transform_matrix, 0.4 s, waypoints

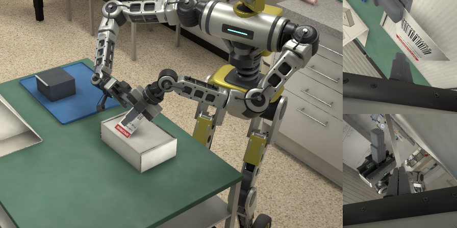R 420 -223 134, 35 94 0, -52 19 -83, 0. L 506 -205 121, 34 -54 -77, 0 82 -57, 0. Base. Camera 1666 573 1093, -74 -39 -56, -49 87 4
right matrix: 0.783 -0.518 0.345 0.420 -0.285 0.194 0.939 -0.223 -0.553 -0.833 0.004 0.134; gripper: 0.000
left matrix: -0.940 0.003 0.342 0.506 -0.193 0.821 -0.538 -0.205 -0.283 -0.571 -0.771 0.121; gripper: 0.000
base: 0.000 0.000 0.000

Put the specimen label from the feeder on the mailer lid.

right matrix: 0.748 -0.586 0.313 0.415 -0.270 0.161 0.949 -0.221 -0.606 -0.794 -0.038 0.115
left matrix: -0.939 0.004 0.343 0.505 -0.193 0.820 -0.538 -0.215 -0.284 -0.572 -0.770 0.105
